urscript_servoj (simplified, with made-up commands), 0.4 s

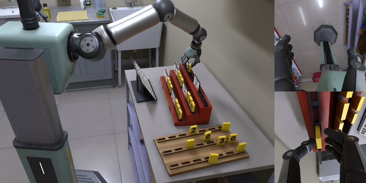R joints -36 123 -21 68 -13 48 13, 483 -717 170, 25 12 -96, -20 98 7, 20, tips 0 -20 145, 23 18 147, 0 18 147, -23 18 147. L joints 156 33 -115 121 -75 53 -97, 382 150 433, 0 0 -100, 0 -100 0, 126, tips 0 76 145, 23 -74 147, 0 -74 147, -23 -74 147. Torso joints 793. Base. Camera -849 -524 890, 82 8 -57, 9 -100 0
right: servoj([-0.6366, 2.1520, -0.3733, 1.1835, -0.2215, 0.8351, 0.2225])
right: rq_move(214)
right: set_thumb([0.000, -0.020, 0.145])
right: set_index([0.023, 0.018, 0.147])
right: set_middle([0.000, 0.018, 0.147])
right: set_ring([-0.023, 0.018, 0.147])
left: servoj([2.7299, 0.5834, -2.0138, 2.1195, -1.3045, 0.9299, -1.6964])
left: rq_move(0)
left: set_thumb([0.000, 0.076, 0.145])
left: set_index([0.023, -0.074, 0.147])
left: set_middle([0.000, -0.074, 0.147])
left: set_ring([-0.023, -0.074, 0.147])
set_torso([0.793])
set_base([0.000, 0.000, 0.0000])

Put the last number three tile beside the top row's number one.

right: servoj([-0.4525, 2.2341, -0.5593, 1.2172, -0.2237, 0.9764, 0.0686])
left: servoj([2.7305, 0.5830, -2.0124, 2.1203, -1.3043, 0.9305, -1.6945])
